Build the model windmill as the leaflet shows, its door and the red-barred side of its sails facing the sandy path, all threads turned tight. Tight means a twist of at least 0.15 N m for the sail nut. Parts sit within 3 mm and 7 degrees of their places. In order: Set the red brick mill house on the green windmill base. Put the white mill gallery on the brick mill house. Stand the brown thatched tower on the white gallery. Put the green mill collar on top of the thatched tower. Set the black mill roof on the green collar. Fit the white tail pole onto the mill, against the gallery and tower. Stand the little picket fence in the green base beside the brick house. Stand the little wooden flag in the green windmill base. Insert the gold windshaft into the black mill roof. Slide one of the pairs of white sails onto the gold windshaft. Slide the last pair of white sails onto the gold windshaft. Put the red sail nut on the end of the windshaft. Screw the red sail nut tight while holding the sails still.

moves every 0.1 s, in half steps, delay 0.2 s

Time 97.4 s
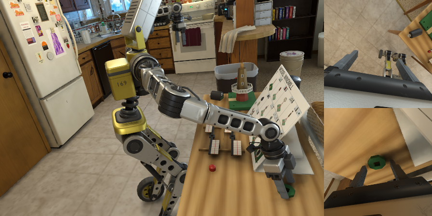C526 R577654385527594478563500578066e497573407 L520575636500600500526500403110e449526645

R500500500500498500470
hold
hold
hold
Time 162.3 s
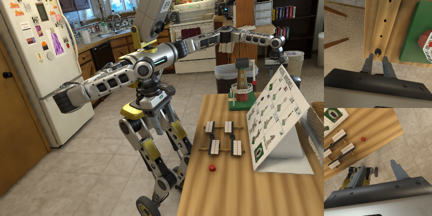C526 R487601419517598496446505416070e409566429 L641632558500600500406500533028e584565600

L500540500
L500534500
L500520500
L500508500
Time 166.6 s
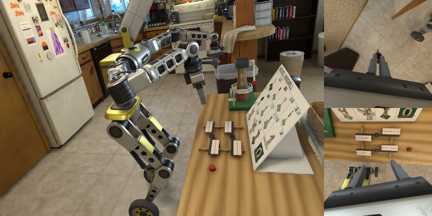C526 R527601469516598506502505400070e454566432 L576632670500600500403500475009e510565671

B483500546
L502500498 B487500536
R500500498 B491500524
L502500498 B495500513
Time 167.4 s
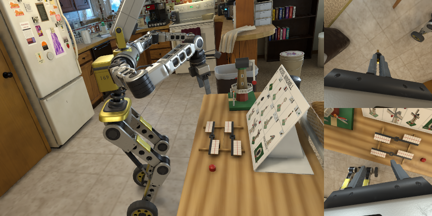C526 R532601489515598509521505402070e470566440 L543632695500600500410500457009e473565685

hold
hold
L506494476500504492500
L511488450500506482500
L517482424500510474500
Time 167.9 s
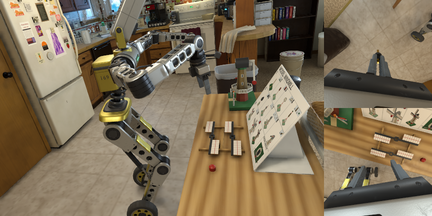C526 R532601489515598509521505402070e470566440 L544632695500600501410500457009e473565685

L521476406498512468500
L521474396498514466500
L521474394498514464500
L523472394498514464500e486498504
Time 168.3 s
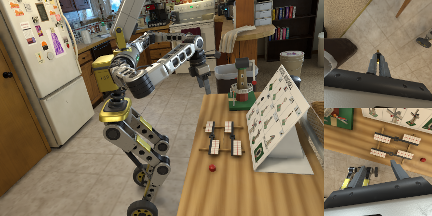C526 R532601489515598509521505402070e470566440 L547628680518598500408516463009e466565688

L523472394498516466500e498494500
L521472394498516464500e504498498
L521472394498514464500e508498498
L521472392498514464500e522494492
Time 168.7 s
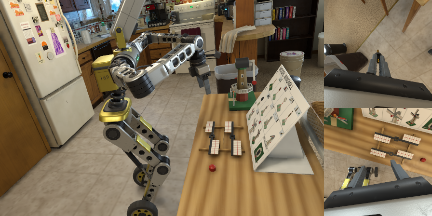C526 R532601489515598509521505402070e470566440 L551622656543590495412540473009e463565689

L521472392500514464500
L521470394502512464500
L521470394504510464500
L521470396506508462500
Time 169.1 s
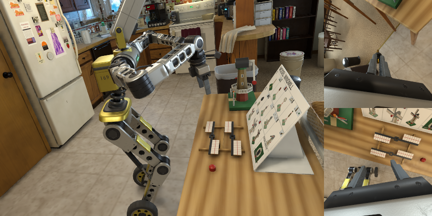C526 R532601489515598509521505402070e470566440 L555617636562577489422560480009e467564687

L519468396506508462500
L519466396506506462500e577504449
L519466394506506462500e581504439
L517466394506506462500
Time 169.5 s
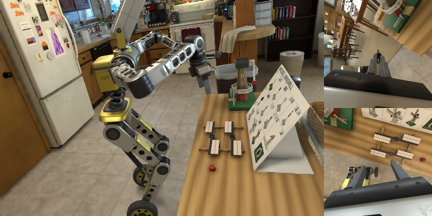C526 R532601489515598509521505402070e470566440 L559609609582555485443581488009e481565680

L517468396508506462500
L517468396508506462500e569516415
L517466396508506462500e561516409
L513468400508506464500e551518409
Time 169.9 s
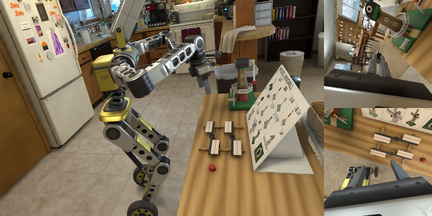C526 R532601489515598509521505402070e470566440 L563602586594531483468595494009e498568664

L513472410506506468500e541514416
L519480436504504478500e525506438
L524492462502502488500e514504464
L518496484
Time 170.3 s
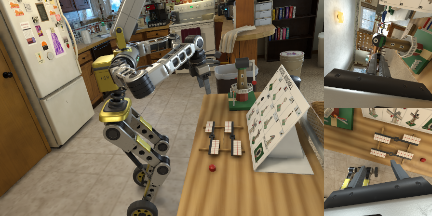C526 R533601489515598509521505402070e470566440 L565596567598508480491600499009e509571644

L506496496
hold
hold
hold
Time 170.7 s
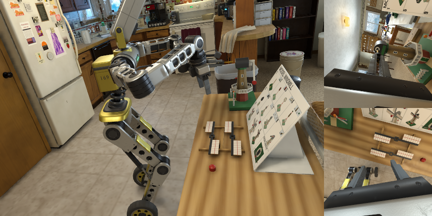C526 R532601489515598509521505402070e470566440 L569594559598500479500600500009e511571639

L508498498500502498500
L518498498
L520500498
L516498496
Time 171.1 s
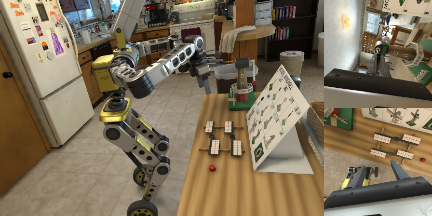C526 R532601489515598509521505402070e470566440 L570594559598500478500600500009e511571639

L520498496
L524500496
L528502496
L528500494
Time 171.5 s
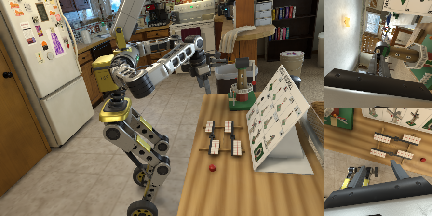C526 R532601489515598509521505402070e470566440 L574593558598500478500600500009e511571638

L528500494
L526500496
L520500496e504494492
L514500498
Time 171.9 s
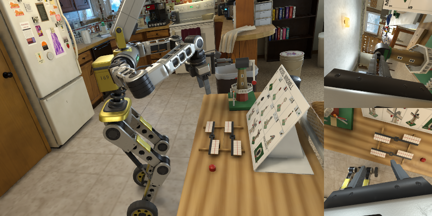C526 R532601489515598509521505402070e470566440 L581594557598500478500600500009e511572636

L508500498
hold
hold
hold
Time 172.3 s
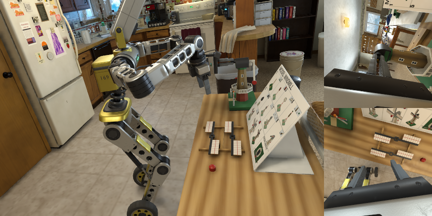C526 R532601489515598509521505402070e470566440 L583594556598500478500600500009e512571635

L500500500500500500519
hold
hold
hold
R500506498500496500497 L488500502
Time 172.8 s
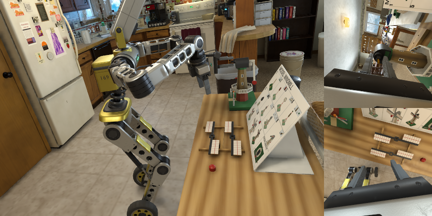C526 R532601489515598509521505402070e470566440 L583594556598500478500600500028e512571635

R500516494498488500497 L466500506
R500530490496478502500 L450496523498498504500
R502542484496470502500 L446492545494494512500
R502548482494466502494 L451488567490490520500e479476558
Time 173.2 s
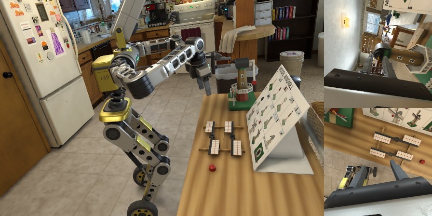C526 R532603488515599509525505403067e469566440 L580594557598500478500600500028e512572636

R502550482494466504500 L455484583486486526500e471470568
R502550482494464504496 L457482590484484528500e463474574
R502552482494464502500 L457480592484484530500e455474579
R502550480494464502497 L457480592484484530500e449476577
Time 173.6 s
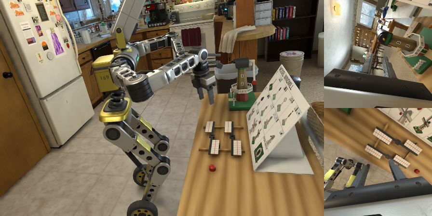C526 R533614484509599508551502414057e468569439 L568591573598514486484598491028e507567649

R502550480494464502500 L457480592484484530500e441474577
R502552482496464502496 L457482592484484530500e435478573
R502552480496464502500 L455482593484484530500e429480567
R502550480494464504497 L453482593484484530500
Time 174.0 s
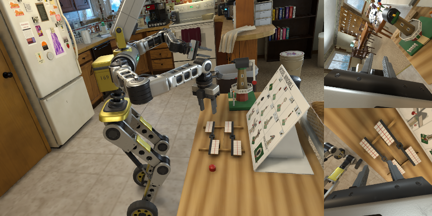C526 R533626480506600506572500431050e468572439 L559587593593535494465591478028e496562665

R502550482494464504500 L453480593482484530500
R502548480494464502496 L455480593482484532500
R502548480494466502500 L453480591484484532500
R502542484494472502500 L453480589484484530500
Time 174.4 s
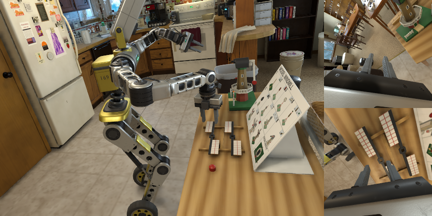C526 R533635476502600504587500450047e469574440 L550583611585552498451579464028e480559680

R502530490496478500500 L455482587484484528500
R500516494498486500500 L461484574486488524500
R500506496 L471486554490492518500
L482492532494494512500
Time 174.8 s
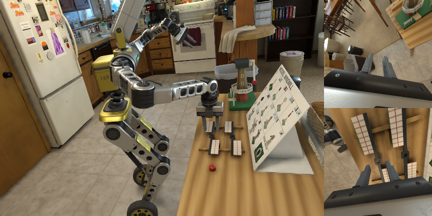C526 R534645472500600500596500472043e470577440 L539579632570571500439560448028e464561688

hold
L500498502
hold
hold
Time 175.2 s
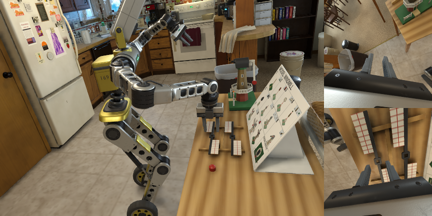C526 R534645472500600500596500473043e470577440 L536577638564576499436553444028e458562690

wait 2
R500518502
R500534502
R500538500
R500532498
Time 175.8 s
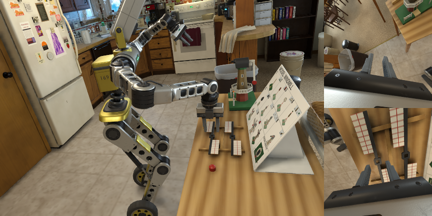C526 R534646472500600500596500473043e470577440 L536577638565576500437553444028e459562690

R498520500
hold
hold
R500500500500500500469
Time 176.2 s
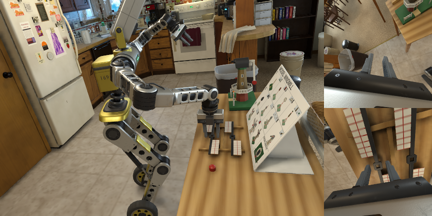C526 R534653472500600500596500473043e471579441 L536577638565576500436553444028e459562690

hold
hold
hold
hold
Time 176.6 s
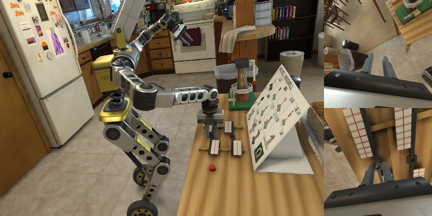C526 R534653472500600500596500473023e471579441 L536577638565576500436553444028e459562690

hold
R500482500
R500462500
R500446500
R500436500
R502420500
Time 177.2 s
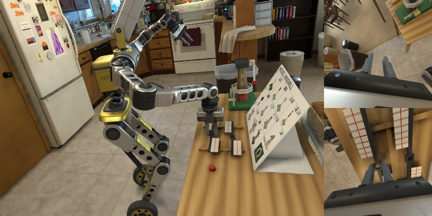C526 R534651472500600500596500473023e471578441 L536577638565576500436553444028e459562690

R500412500e496474496
R500414500e500472498
R500422500
R500440500
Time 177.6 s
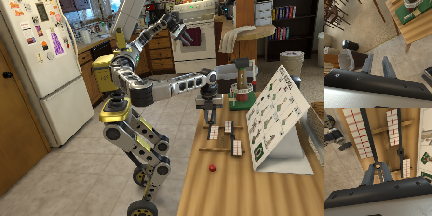C526 R534633472500600500596500473023e469574440 L536577638565576500437553444028e459562690

R500458500
R500480500
R500494500
hold
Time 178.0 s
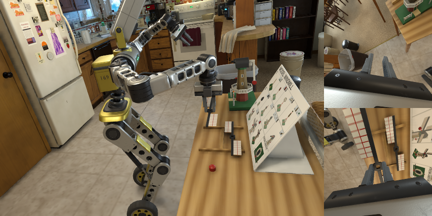C526 R534619472500600500596500473023e469570440 L536577638565576500437553444028e459562690

hold
R500504500 L500504502
R500516500e500514500 L500516500e498512500
R500532500e500530500 L500532500e498528500
R500546500e498540500 L500546500e498540500
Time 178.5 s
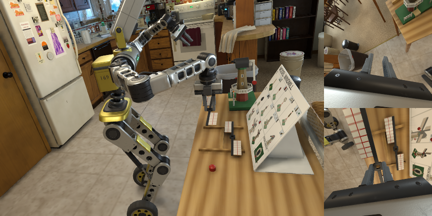C526 R534619472500600500596500473023e470570440 L536578638565576500437553444028e459562690

R500548500e498542500 L500548500e498542500
R500546500e500542500 L500544500e500542500
R500538500e500538500 L500538500e502538498
R500536500e500538500 L500538500e500538500
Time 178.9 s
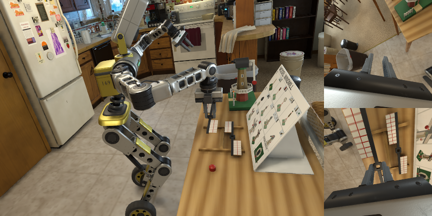C526 R533629472500600500596500473023e469578440 L536588638565576500437553444028e458570690

R500538500e500540500 L500540500e500540500
R500540500e500540500 L500538500e502540500
R500534500e500534500 L500532500e502532498
R500520500e500528500 L500520500e502526498
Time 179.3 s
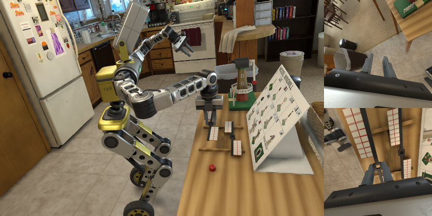C526 R533637472500600500596500473023e469587440 L536596638565576500437553444028e458579690

Le504516498
R500498500
hold
hold
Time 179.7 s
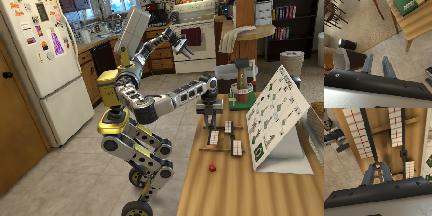C526 R533641472500600500596500473023e469593440 L536600638565576500437553444028e458585690

hold
R508494514500500492500
R514486532498500484500
R523478550496500474500
R529472560494500468500
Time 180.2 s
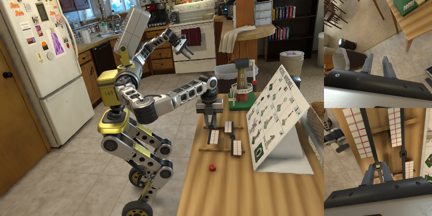C526 R534640473502600500596498473023e470592440 L536600638565576500436553444028e458584690

R531468566494500466500
R531468568494500466500
R531468570494498464500
R533466570494498464500
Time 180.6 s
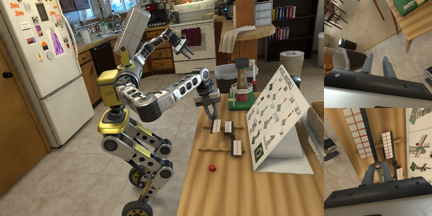C526 R540634485524597495593476473023e473591441 L536600638565576500437553444028e458584690

R533464568494500464500
R531464568494500464500
R529464568494500464500
R529464568494500464500e546484543
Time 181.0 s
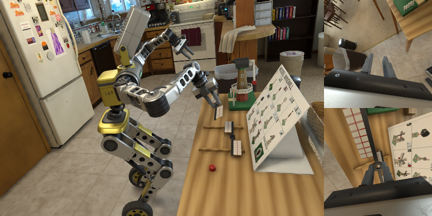C526 R547627500549587490583450476023e481589446 L536600638565576500437553444028e458584690

R529464568494500464500
R529462568492500464500
R529464568492498464500
R529462568494498464500
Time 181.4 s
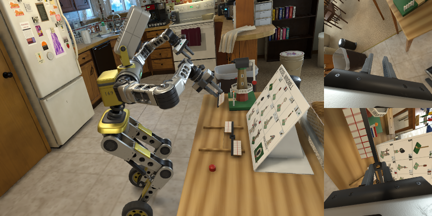C526 R553620513568572486569431479023e492587455 L536600638565576500437553444028e458584690

R527462568494500464500
R527460570494500464500
R527460570494500464500e533470576
R525460570492500466500e525450580
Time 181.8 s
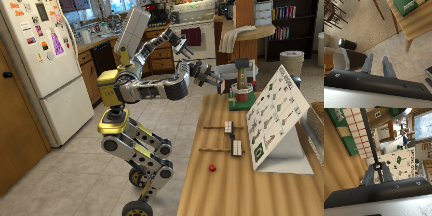C526 R561611530586548482545412484023e502585469 L536600638565576500437553444028e458584690

R523460570492500466500e517442584
R523462568494500464500e509444586
R523462564494498466500e503450586
R521466558494498470500e497456580
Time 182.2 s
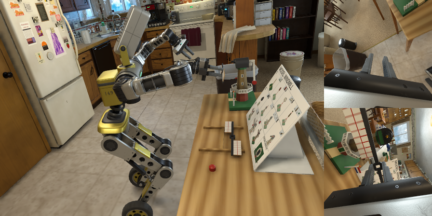C526 R566602545595522479521403490023e508576486 L536600638564576500437553444028e458584690

R524476540496500480500e495466562
R528486520498500488500e494480538
R518494506e496490516
Re498496504
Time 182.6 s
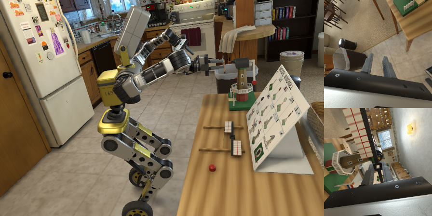C526 R572595557598500479499400495023e508567503 L536600638565576500437553444028e458584690

hold
hold
hold
R508500500498500500500
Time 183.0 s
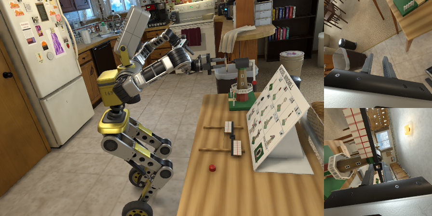C526 R574594558598498479497400495023e507565505 L536600638565576500437553444028e458584690

R516500498498500498500e496492508
R518502498e494488512
R516500498e496490508
R516500498e498496504
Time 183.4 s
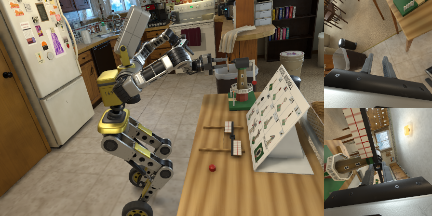C526 R576594557598497479496400496023e507565506 L536600638564576500436553444028e458584690

R516498496
R518500496
R520500496
R518500496
